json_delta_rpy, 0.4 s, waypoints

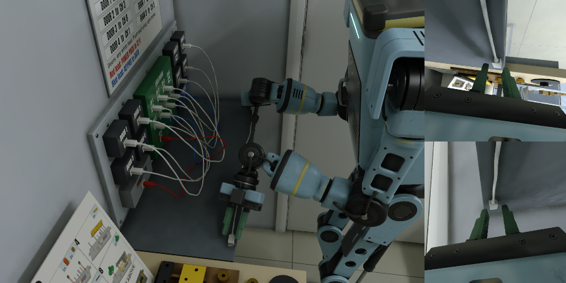R 375 -366 828, 18 -68 -71, 97 25 0, 27. L 372 281 827, 19 69 -70, -96 27 0, 27. Base. Camera 264 961 1630, 17 -79 -59, -98 -17 -5

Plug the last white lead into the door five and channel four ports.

{"right": {"position": {"x": 0.1, "y": 0.4, "z": -10.9}, "rotation": {"roll": 0.0, "pitch": 0.0, "yaw": 0.1}}, "left": {"position": {"x": 0.5, "y": 0.5, "z": -10.8}, "rotation": {"roll": 0.0, "pitch": 0.0, "yaw": -0.1}}}
